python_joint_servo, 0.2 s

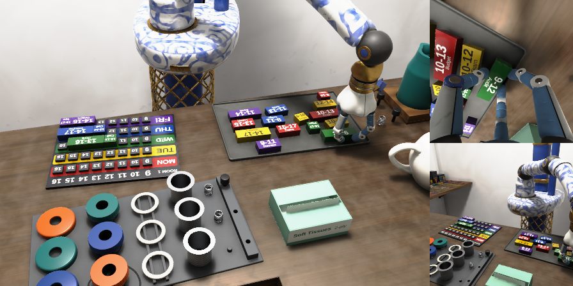R joints -58 71 -20 45 22 68 32, 459 489 31, -3 0 -100, 98 18 -3, 33, tips 0 -33 148, 21 9 147, -15 9 148. Torso joints 495. Base. Camera 1272 171 706, -75 -2 -66, -4 100 1
arm.servo_j([-1.008, 1.239, -0.351, 0.792, 0.383, 1.182, 0.554])
arm.gripper.move(0.033)
arm.move_thumb(0.000, -0.033, 0.148)
arm.move_index(0.021, 0.009, 0.147)
arm.move_middle(-0.015, 0.009, 0.148)
torso.move(0.495)
base.move(0.000, 0.000, 0.000)

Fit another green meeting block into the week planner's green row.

arm.servo_j([-1.010, 1.186, -0.353, 0.836, 0.376, 1.194, 0.544])
arm.gripper.move(0.030)
arm.move_thumb(0.000, -0.029, 0.146)
arm.move_index(0.021, 0.007, 0.147)
arm.move_middle(-0.016, 0.006, 0.147)
